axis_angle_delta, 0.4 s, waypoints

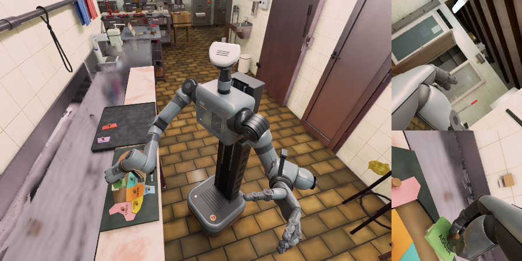R 644 -96 98, -4 -48 -88, 99 -16 4, 6, tips 17 34 123, 24 57 125, 6 57 124, -14 43 56. L 396 504 436, 97 -18 17, -16 -98 -12, 96, tips 17 13 122, 29 -106 123, 6 -107 125, -18 -107 121. Base. Camera 638 558 874, -45 -60 -66, -80 60 -1

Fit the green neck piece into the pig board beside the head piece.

right position: 2.5 4.0 -3.5; rotation: 0.01 -0.04 -1.00 8.5; gripper: 0.0; thumb: 0.1 1.1 -0.3; index: -0.1 -0.7 -0.2; middle: 0.0 -0.4 -0.2; ring: 0.0 0.0 0.0
left position: 0.0 0.0 0.0; rotation: 0.05 -0.57 -0.82 0.1
base: 0.0 0.0 0.0
